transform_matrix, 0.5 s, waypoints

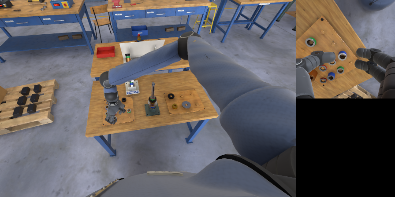R 622 123 112, 2 6 -100, -74 67 3, 44, tips 0 -34 159, 15 32 160, -15 32 160. Base. Head -11 52. Camera 132 -17 931, 60 -11 -79, -18 -98 0
matrix: -0.672 -0.740 0.018 0.622 -0.738 0.672 0.063 0.123 -0.059 0.029 -0.998 0.112; gripper: 0.044; thumb: 0.000 -0.034 0.159; index: 0.015 0.032 0.160; middle: -0.015 0.032 0.160
base: 0.000 0.000 0.000
head: -0.185 0.913

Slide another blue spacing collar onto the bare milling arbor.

matrix: -0.726 -0.688 0.008 0.667 -0.688 0.726 0.010 0.162 -0.013 0.001 -1.000 0.059; gripper: 0.043
